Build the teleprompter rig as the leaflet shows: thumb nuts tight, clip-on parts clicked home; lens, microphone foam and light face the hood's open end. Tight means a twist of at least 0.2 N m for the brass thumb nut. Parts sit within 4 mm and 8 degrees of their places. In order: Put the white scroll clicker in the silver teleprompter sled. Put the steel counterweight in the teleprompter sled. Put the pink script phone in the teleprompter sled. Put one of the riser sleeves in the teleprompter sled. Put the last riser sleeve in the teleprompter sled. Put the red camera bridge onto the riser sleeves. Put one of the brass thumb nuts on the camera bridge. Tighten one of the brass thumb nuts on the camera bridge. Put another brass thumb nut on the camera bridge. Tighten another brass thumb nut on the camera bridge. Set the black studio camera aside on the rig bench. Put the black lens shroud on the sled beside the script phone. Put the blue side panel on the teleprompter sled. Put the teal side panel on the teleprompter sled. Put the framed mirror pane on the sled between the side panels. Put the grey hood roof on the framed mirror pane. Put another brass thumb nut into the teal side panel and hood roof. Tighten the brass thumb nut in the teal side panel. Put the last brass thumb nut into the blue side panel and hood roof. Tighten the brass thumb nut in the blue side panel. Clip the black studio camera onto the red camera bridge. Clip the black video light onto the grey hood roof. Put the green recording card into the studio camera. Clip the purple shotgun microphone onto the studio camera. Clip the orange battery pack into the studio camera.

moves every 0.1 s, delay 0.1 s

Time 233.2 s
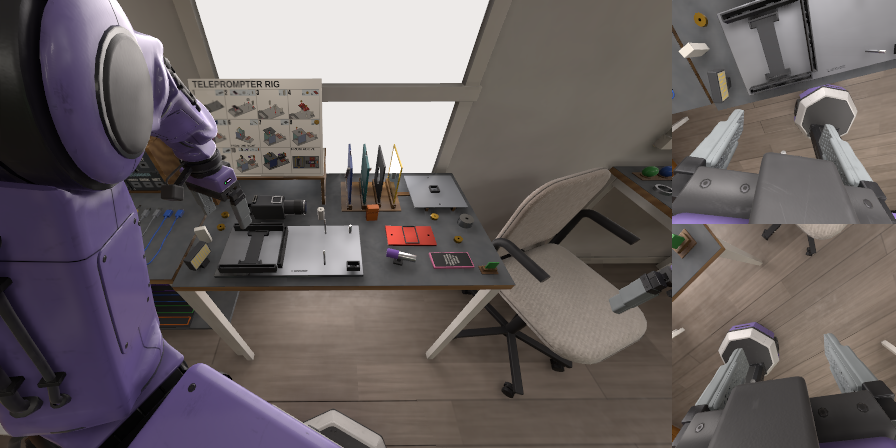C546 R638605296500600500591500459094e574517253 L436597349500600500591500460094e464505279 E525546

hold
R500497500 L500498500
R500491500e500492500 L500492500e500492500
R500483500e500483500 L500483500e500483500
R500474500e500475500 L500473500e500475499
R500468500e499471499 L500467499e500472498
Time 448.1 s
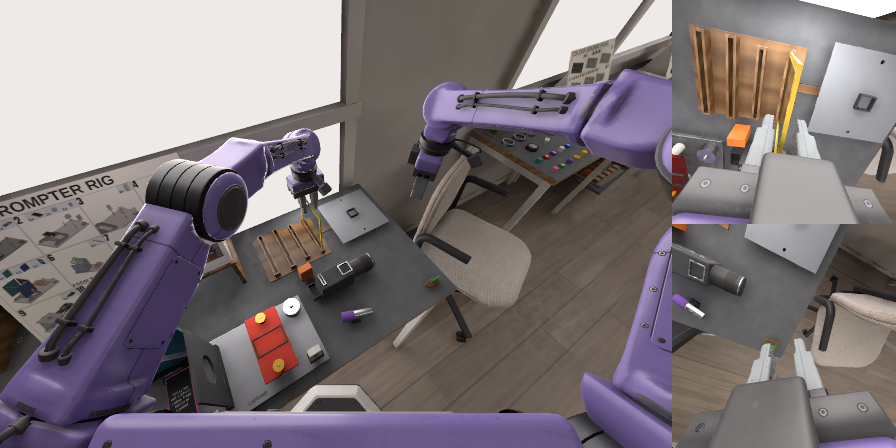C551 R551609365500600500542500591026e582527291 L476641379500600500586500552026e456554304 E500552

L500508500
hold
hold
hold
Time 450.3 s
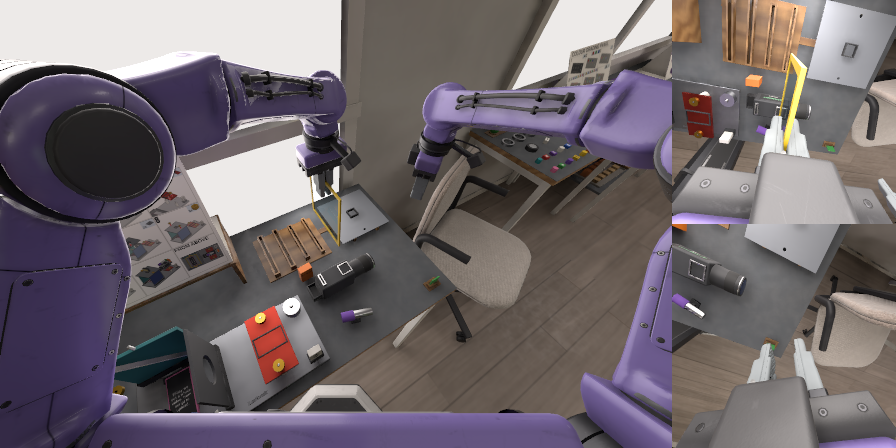C551 R551609365500600500542500591026e582528291 L492599356500600501586500551007e455520284 E500552

L522475466
L514488478
L507495489
hold
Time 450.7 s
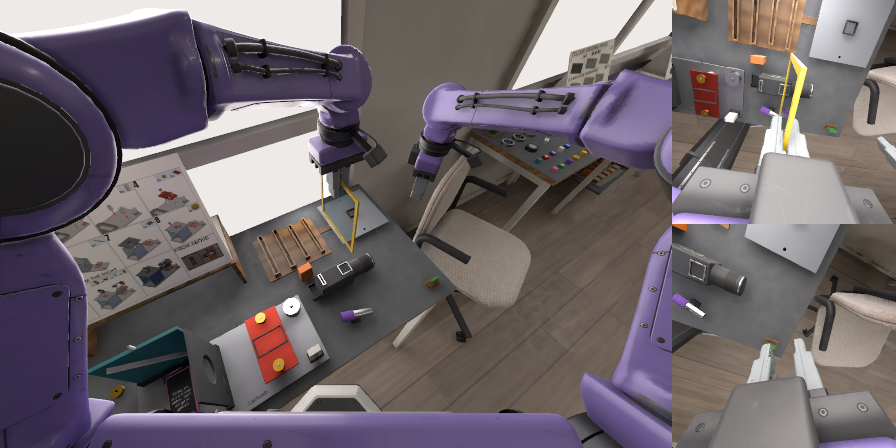C551 R551609365500600500542500591026e582528292 L499589345499600500586500551007e455513277 E500552

hold
hold
hold
B500500503
B499500510
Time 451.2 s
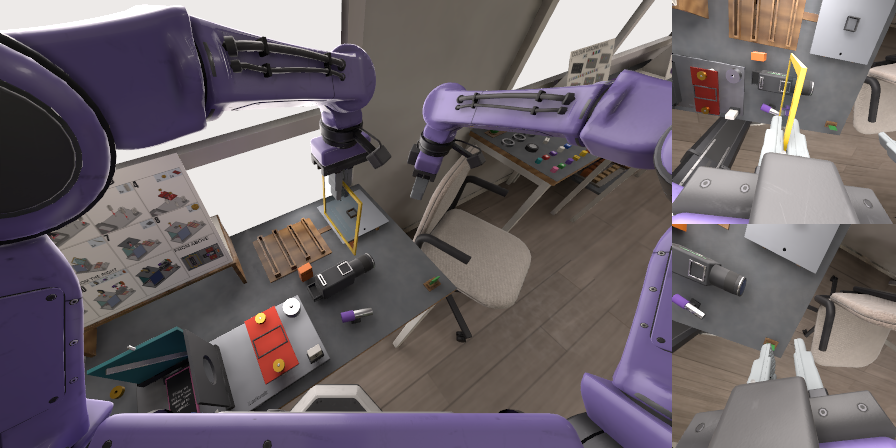C551 R551609365500600500542500591026e582528291 L500589344500600500586500551007e455513276 E500552

B497500522
L498500500 B495500535
R497499499 B494500546
B493500556
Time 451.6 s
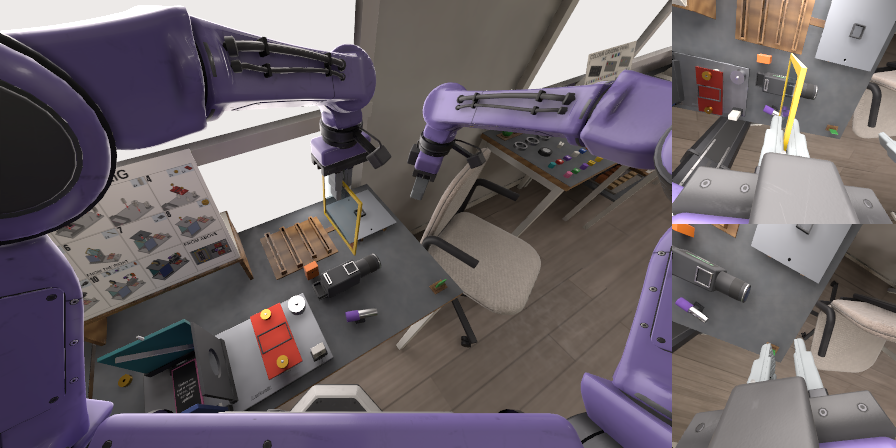C552 R551609365500600500542500591026e581528291 L500589344499600500586501551007e454513276 E500552

L498499499 B491500564
R499500500 B490499572
R499500500 L499499499 B490499577
B490499581
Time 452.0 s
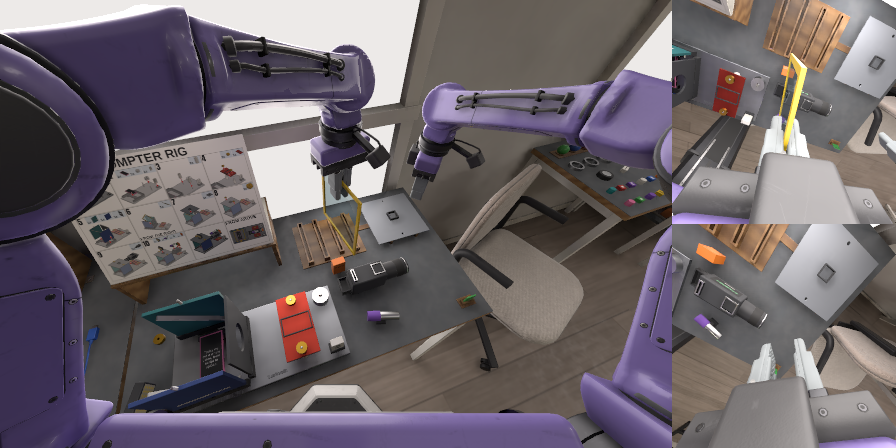C552 R550609365500600500542500591026e582528291 L500589344500600500586500551007e455513276 E500552

B489499582
B489499582
B489499580
B490499577
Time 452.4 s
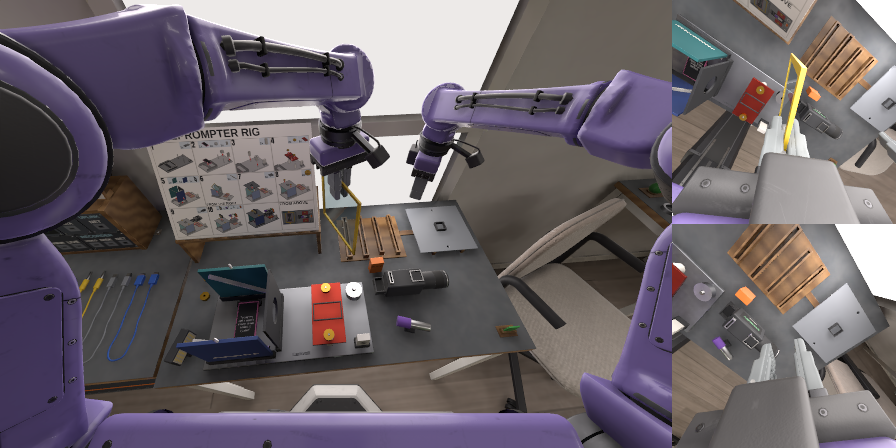C552 R550609365500600500542500591026e582528291 L499589344500600500586500551007e455513276 E500552

B490499571
B491499564
B493500555
B494500545
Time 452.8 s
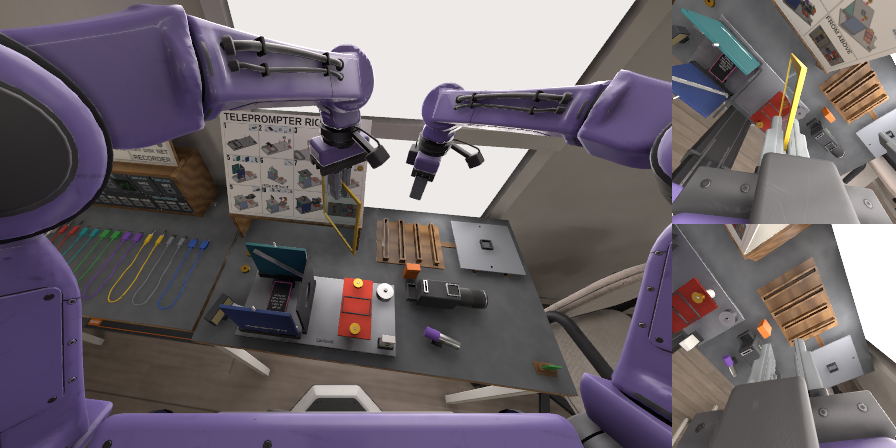C551 R550609365500600500542500591026e582528292 L499589344500600500586500551007e455513276 E500552

R502500500 B495500534
L502500500 B497500523
B499500512
R502500499 L503500500
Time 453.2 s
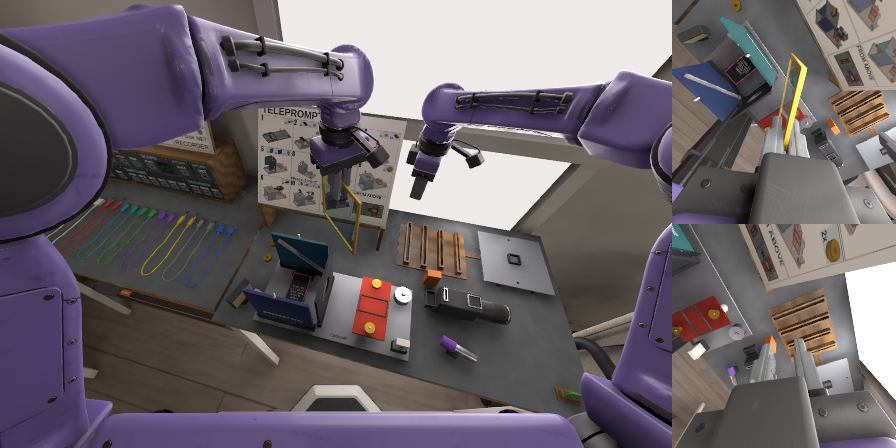C551 R551609365500600500542499591026e582528292 L500589344500600500586500551007e455513276 E500552

hold
hold
hold
hold
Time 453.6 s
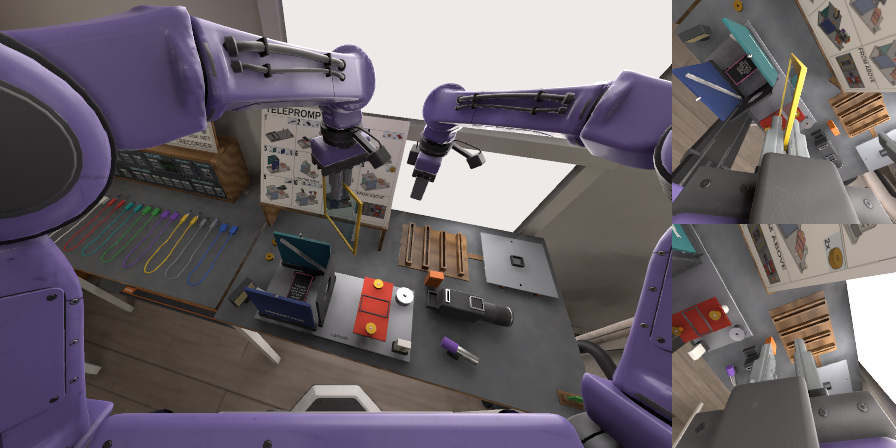C551 R551609365500600500542500591026e582527291 L500589344500600500586500551007e455513276 E500552

L494491498502503497500
L487485496503508493500
L473486491506516485500
L460494485508523478500
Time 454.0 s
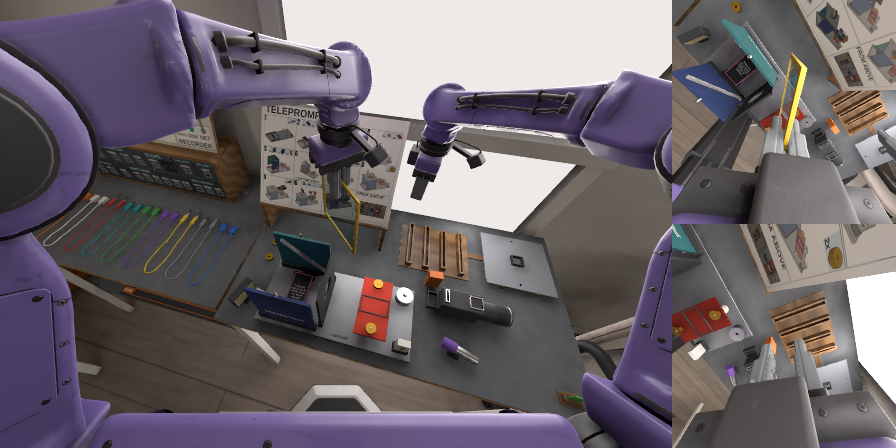C551 R551609365500600500542500591026e582527291 L499587343502600501587497549007e452511275 E500552

L451504479509528472500
L447510476508531469500
L448515474505532468500
L449519474503532468500
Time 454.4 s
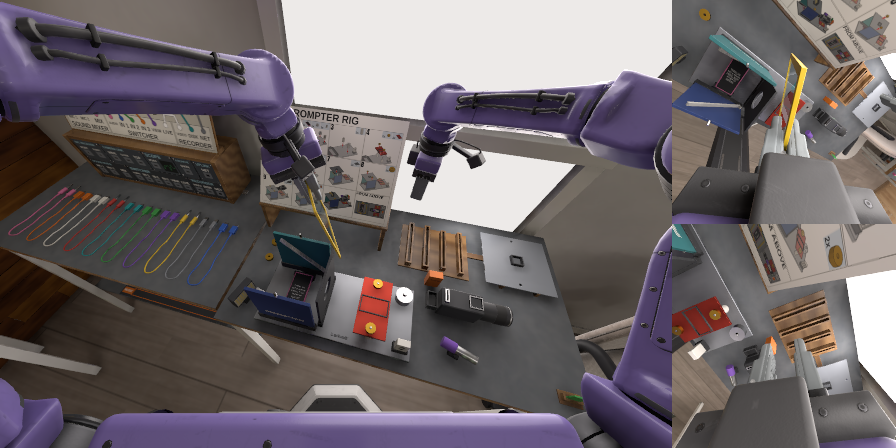C551 R551609365500600500542500591026e582528292 L485587338530595506593469521007e423508269 E500552

L451526474500531469500
L453532475498529471500
L464536481497521479500e447561503
L476535487497513487500
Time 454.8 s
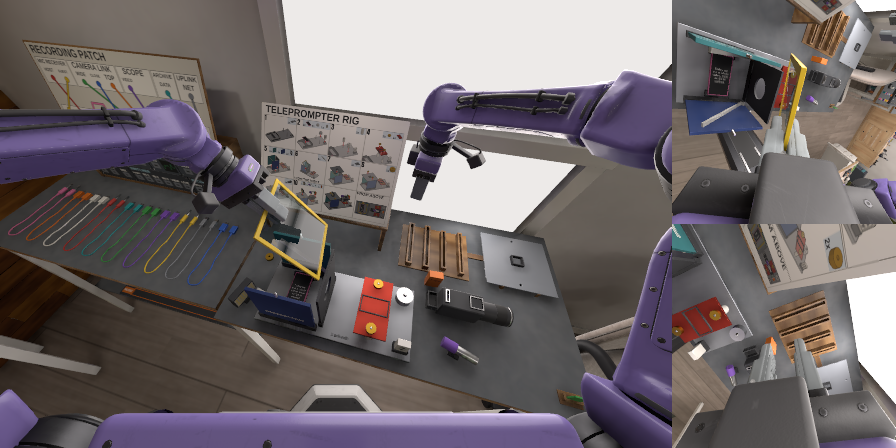C551 R551609365500600500542500591026e582528291 L469594329561579492578438490007e390526267 E500552

L489525494498506494500
L497513497499503498500
L500504499
hold
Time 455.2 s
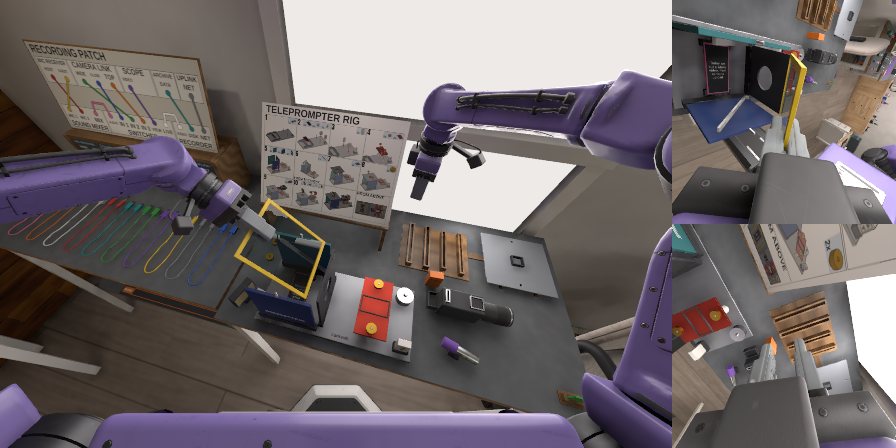C551 R551609365500600500542500591026e582527291 L463604326569571483568429483007e383537269 E500552

hold
hold
hold
L501503501
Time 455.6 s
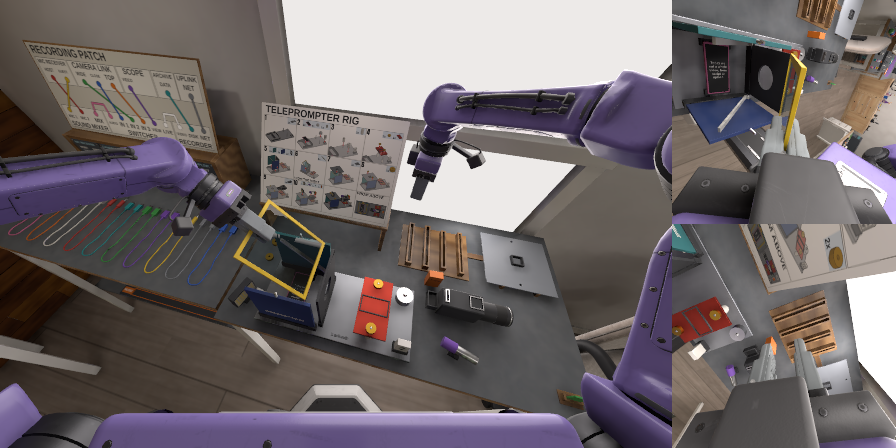C551 R551609365500600500542500591026e582528291 L463604326569571483569429482007e383538269 E500552

L502506502499499500500
L502508501
L501508501
L500507500
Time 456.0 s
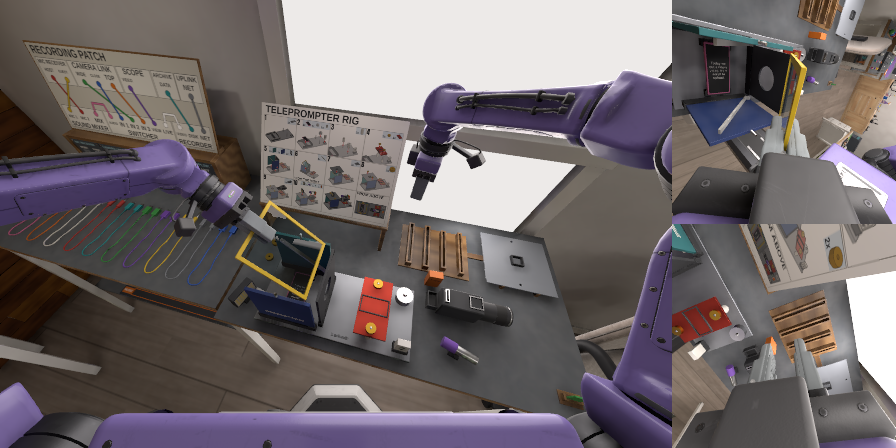C551 R551609365500600500542500591026e582527291 L463606326569571482569429483007e383538270 E500552

L500506500
L500504500
L500502500
hold
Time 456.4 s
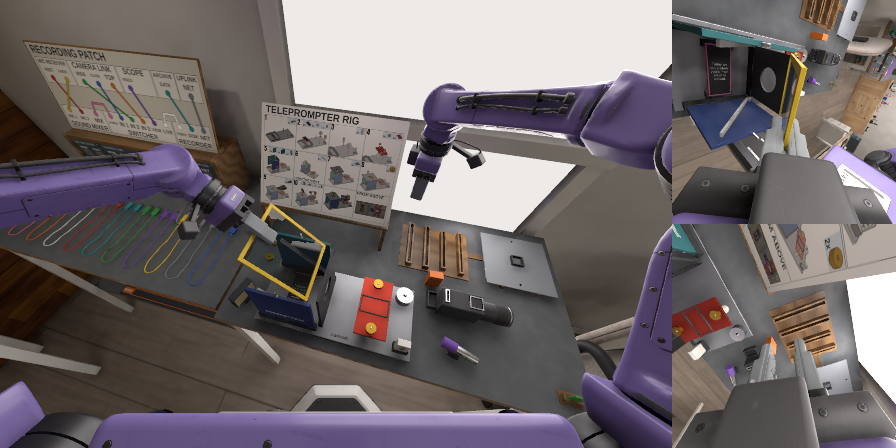C551 R551609365500600500542500591026e582527291 L464608326569571482569429484007e383538271 E500552

hold
R511499498500499500528 L500510500
R523499496 L500520499
R540507494500498500500 L500530499
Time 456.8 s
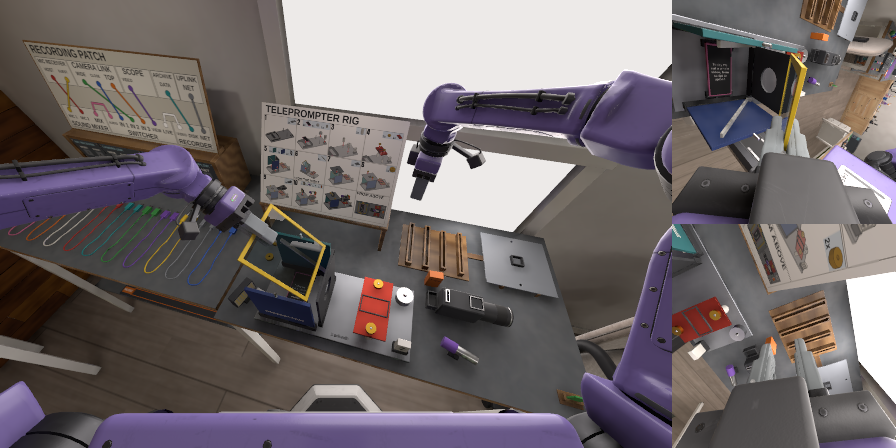C551 R551609365500600500541500591040e582527291 L464608326569571483569429484007e383539271 E500552

R551517493500497500500 L500533499
R559528492500497500500 L500533500
R560533491500497500500 L500533500
R560535491500497500500e535519491 L500533500
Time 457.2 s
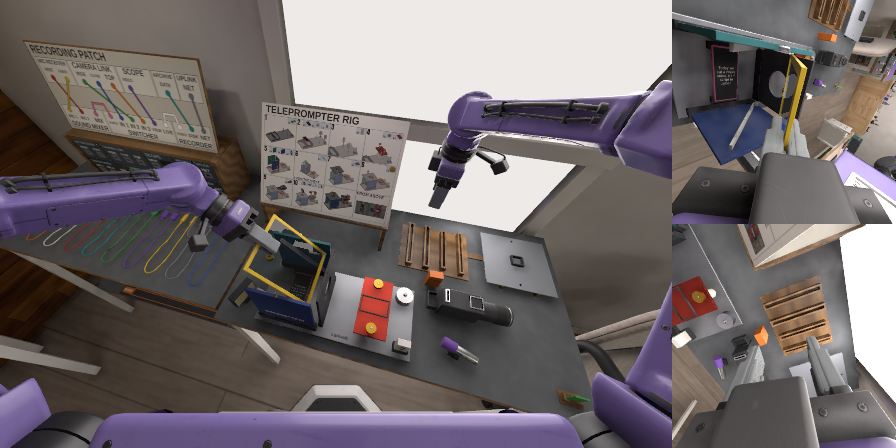C551 R566613363500600501539499592054e591529288 L463618326569570482569429484007e384542274 E500552

R560536491500497500500 L500533500
R560536491500497500500 L500533500
R560536491500497500500 L500533500
R559536491500497499500 L500533500
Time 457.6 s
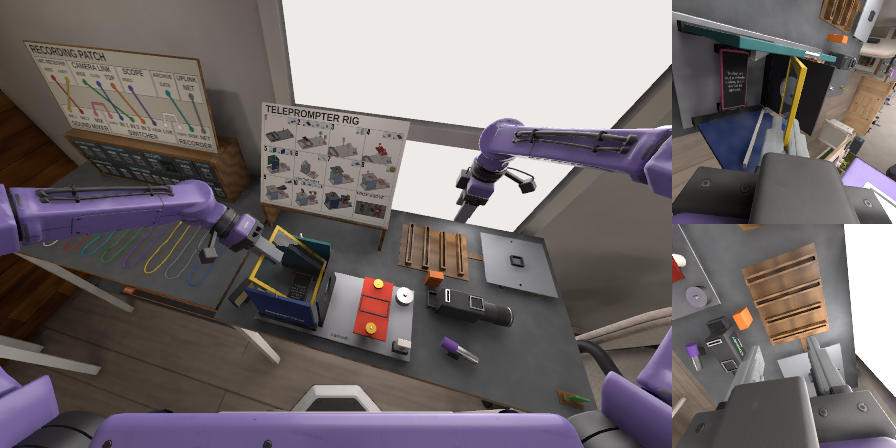C551 R585625361500600501536500593054e602535285 L463629326569571482569429484007e384546278 E500552

R560536491500497499500 L500532499
R560536491500497499500 L500524499
R560536491500497500500e522530494 L500515500
R560537491500497500500e520532494 L500507500
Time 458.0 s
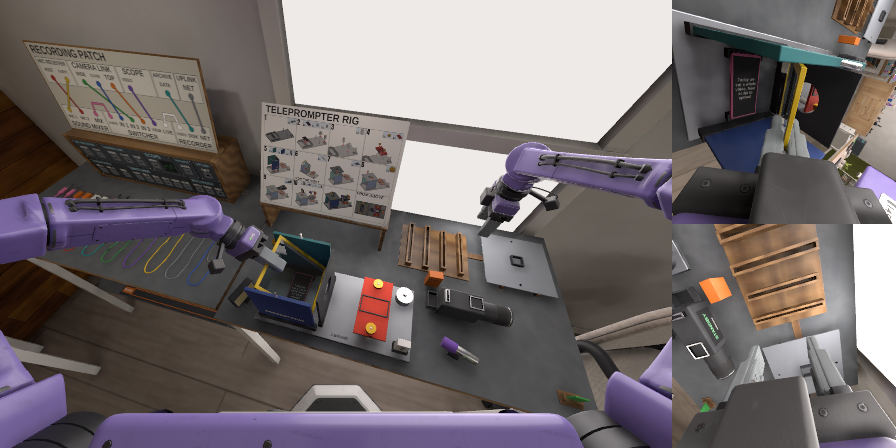C551 R604636358500600500532500595054e609543283 L463640326569571482569429484007e386551282 E500552

R560537491500497500500 L500503500500500500514
R560537491500497499500
R559537491500497499500
R557539492501497499500
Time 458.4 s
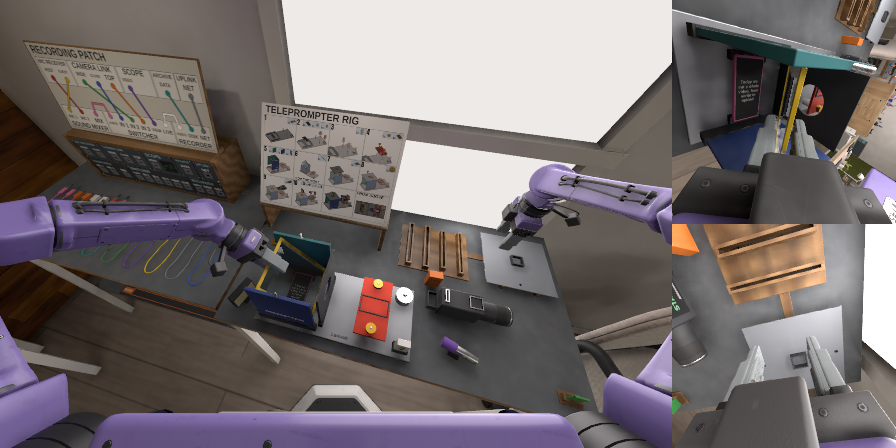C551 R624649355499600500529500596054e615553282 L463641326569571483569429484021e386552283 E500552

R553541492501497500500 L499499500
R543539494 L494493501
R530534496 L487486503
R516522498501499499500 L476475506
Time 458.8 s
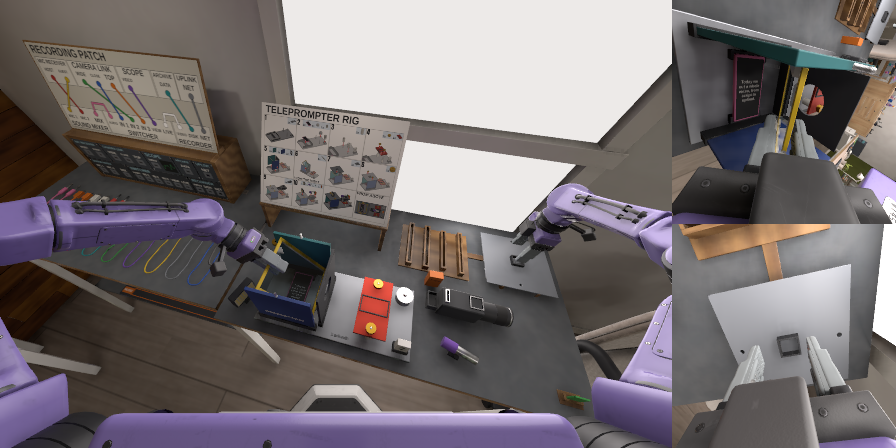C551 R641661353499600500526501597054e616565284 L463641326569571483569429484021e385552282 E500552

R506511500 L469467509
L473463509501500501500e489489480
L483464510501501503500
L491470519502501509500
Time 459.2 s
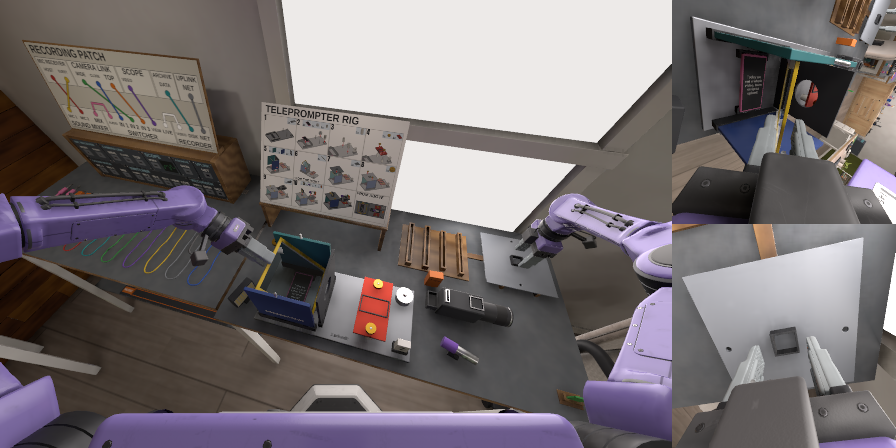C551 R645667352500600500525500597054e615571286 L455632329569571483569429484021e382548276 E500552

L494478531504501516522
L494485541505500520500
L493491544506500522500
L492495545506500523500
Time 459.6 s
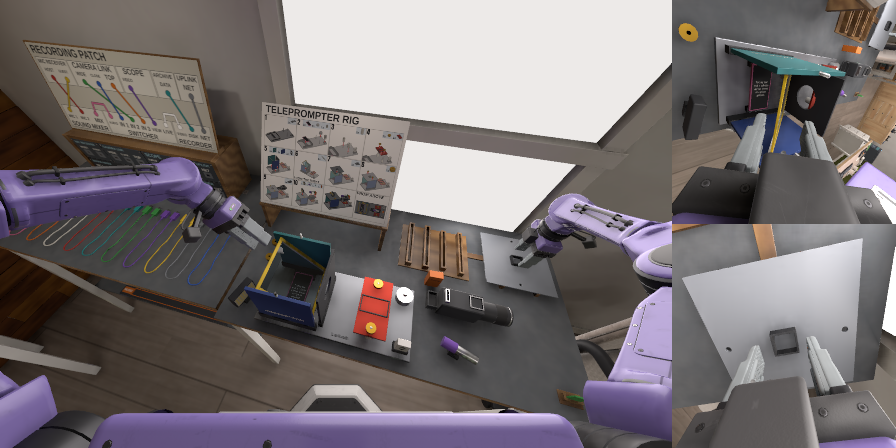C551 R645667353500600501525499597054e615571286 L452624337558580485578440481044e387541278 E500552

L492498545507500523500
L492504545507501523500
L492511544507500523500
L493526539506500520500e541508528
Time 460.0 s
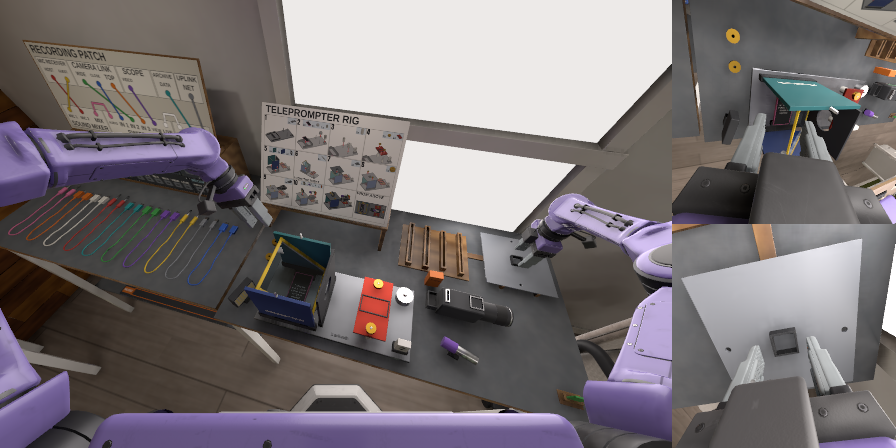C551 R645667353500600501525499597054e615571286 L449623351536593490590463478043e401534287 E500552

L493541534505500517500e535518528
L494555527504500514500e530528528
L494562523504500512500
L495567520504500510500
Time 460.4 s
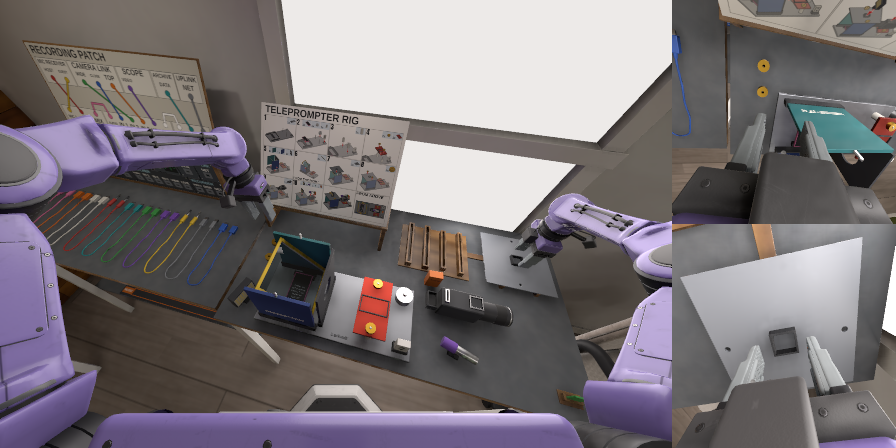C551 R645667352500600501525499597054e615571286 L447633363516599495596483476043e413539296 E500552

L496568518504500509500
L497568517503500509500
L497567515503501508500
L498558510502500506500
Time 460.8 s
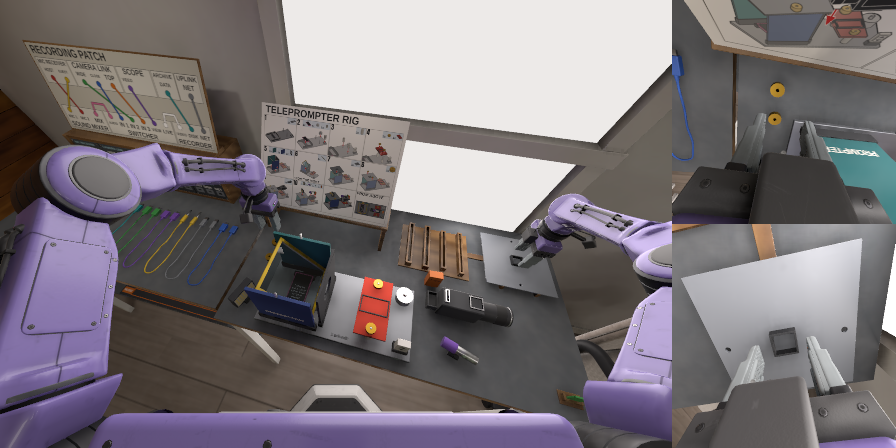C551 R645667352500600501525499597054e615571286 L445654370505600498597494476043e423552304 E500552

L499547505502500503500
L499529501
hold
L499506499
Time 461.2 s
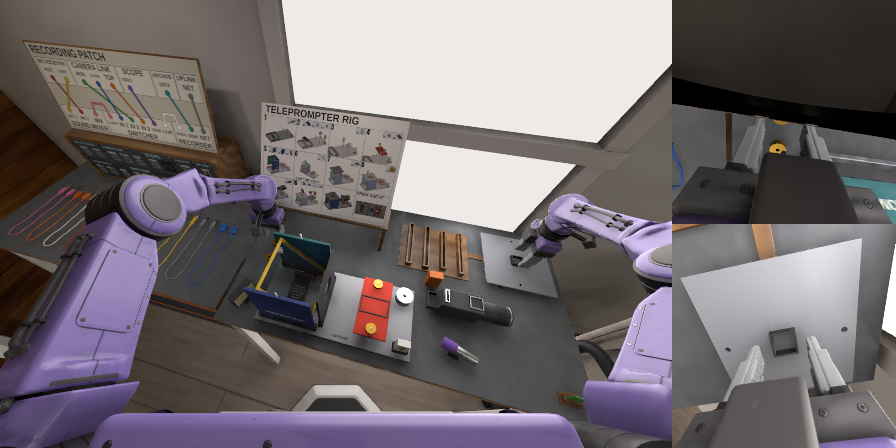C551 R645667352500600500525499597054e615571285 L445670372500600499597500476043e428565307 E500552

hold
hold
L500500500
R500502500 L500494500
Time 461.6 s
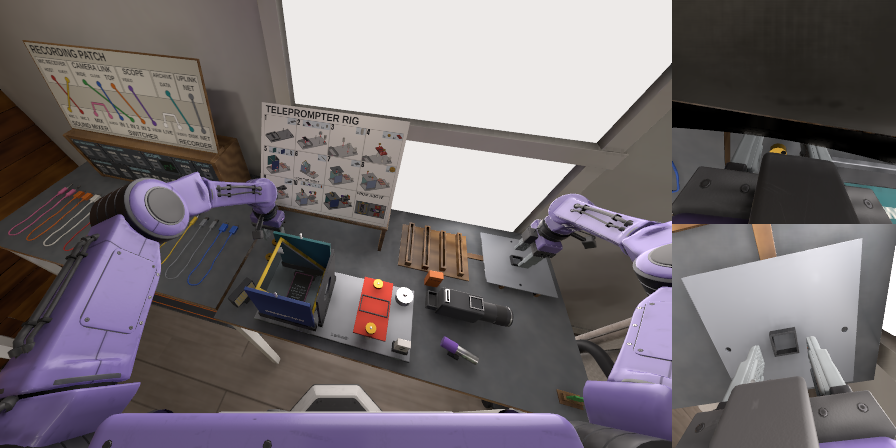C551 R645667352500600501525499597054e615571286 L445672372500600500597500475043e428566308 E500552

R500507500499500500500 L500482500
R500512500 L492471500
R500515500 L477463500
R501514500 L460465500e469476490
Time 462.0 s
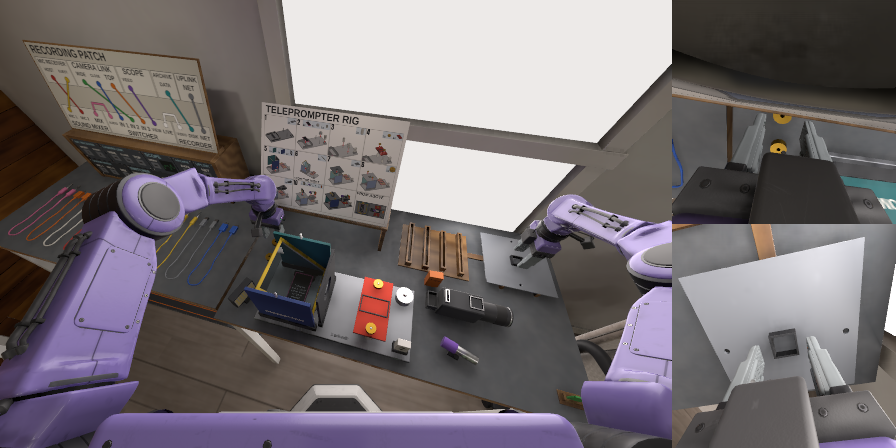C551 R645669352500600500525500597054e614572287 L444668372500600500597500475043e428562307 E500552

R500511500 L446474500
R500508500 L445488500
R499505500 L454502500
L469508500
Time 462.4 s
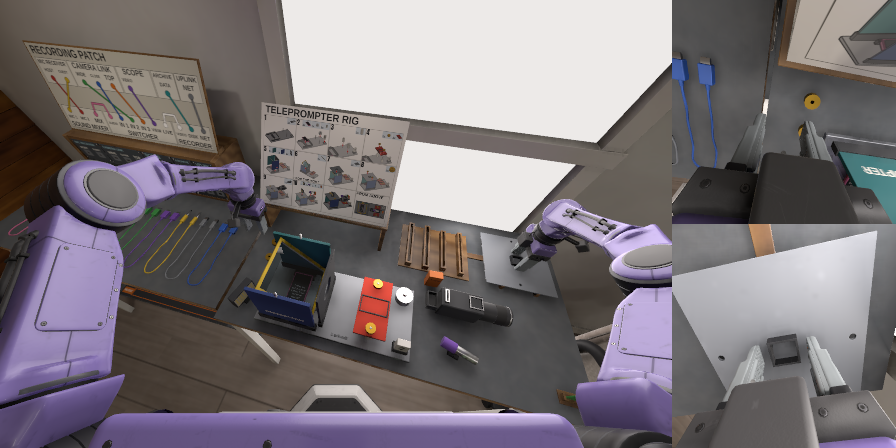C551 R645673353500600499525501597054e613576288 L430659372500600500597500475043e418556304 E500552

L484508500
R501501500
hold
R500500500500500500460
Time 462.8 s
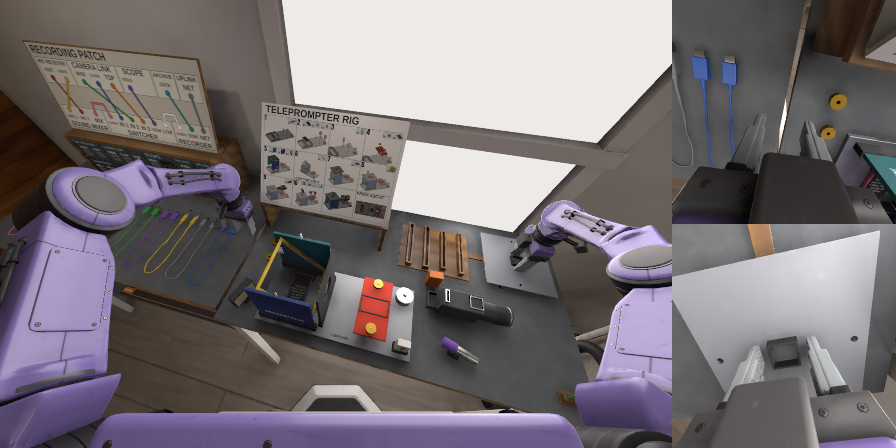C551 R645674352500600500525500597054e613577288 L422661372500600500597500475043e414558303 E500552

R499500500500500500460
R499500500500500500460
R500500500500500500490
R498494499500500500490
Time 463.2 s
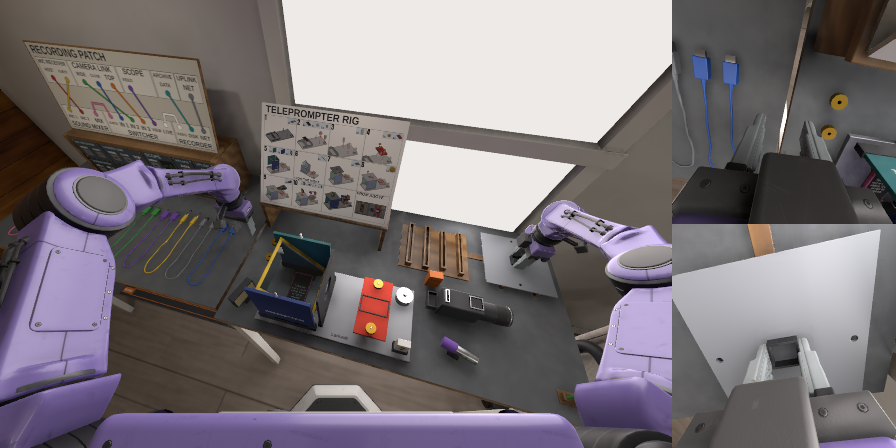C551 R645674353500600500525500597034e613577288 L422661372500600500597500476043e414558303 E500552

R494483499500500500490
R483471498
R467462495
R452459492e514453479
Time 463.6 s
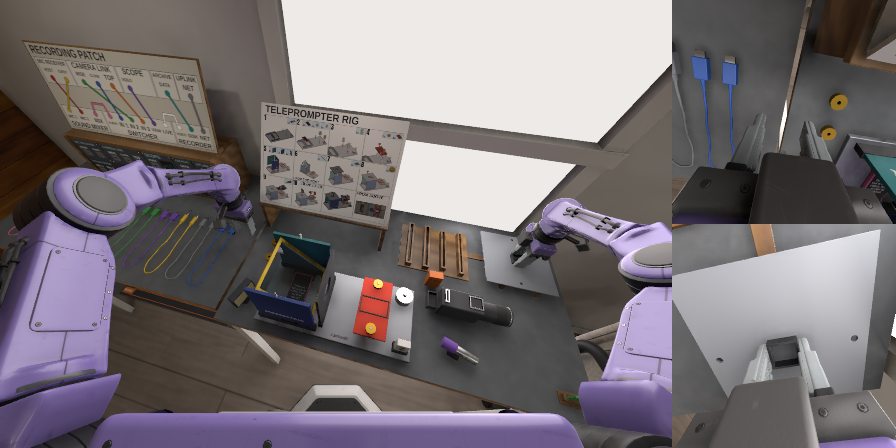C552 R644670352500600500525500597034e614572286 L422661372500600500597500476043e414558303 E500552

R442460490e510454479
R437463490
R435466490
R435468490
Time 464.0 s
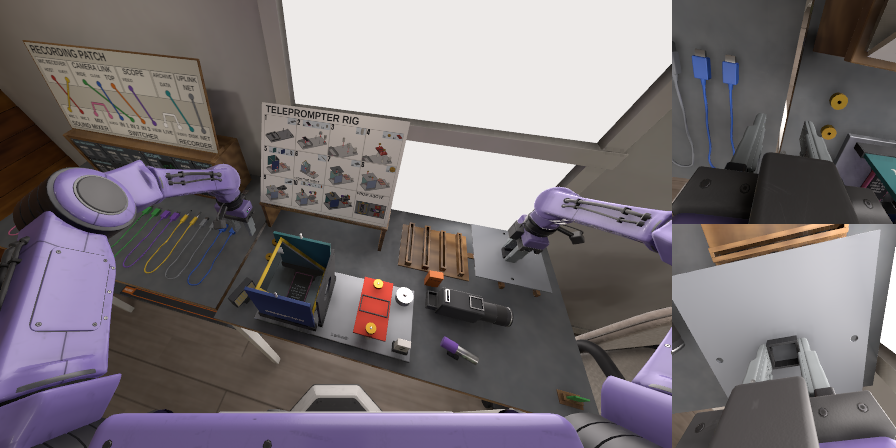C551 R628658350501600500525500597034e618557280 L422661372500600500597500476043e414558303 E500552

R435468490
R435468489
R435468489e486470498
R435468489
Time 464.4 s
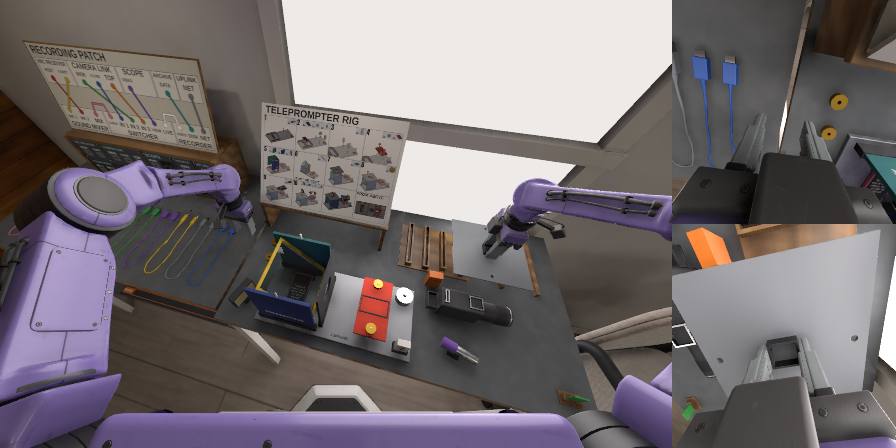C551 R607648347500600500525500597034e615545278 L422661372500600500597500476043e414558303 E500552

R435468490
R435468490
R435468490
R435468490
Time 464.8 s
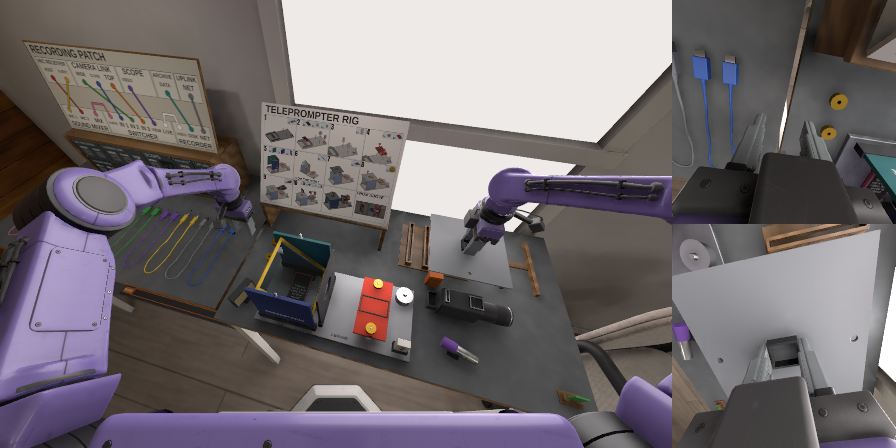C551 R586637343501600500525500597034e609535278 L422661372500600500597500476043e414558303 E500552

R435468490e474476503
R435471490
R433476489
R431482489
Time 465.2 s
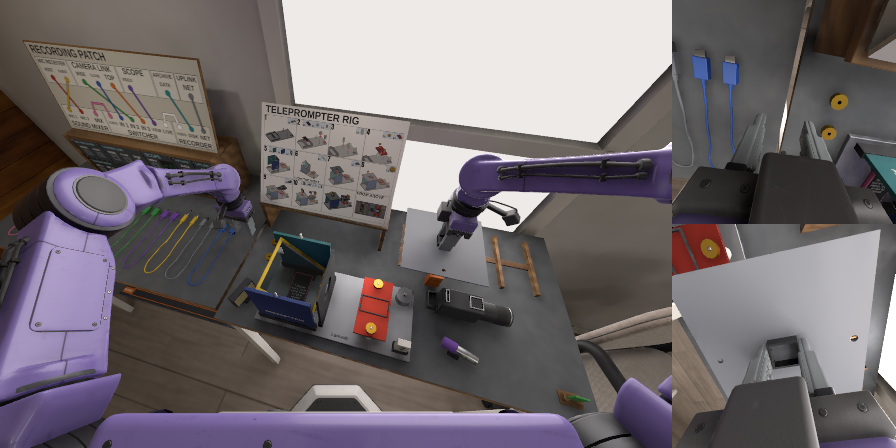C551 R565627340501600500525500597034e600526279 L422661372500600500597500476043e414558303 E500552

R429486489
R429488489
R429489489e459491513
R429489489
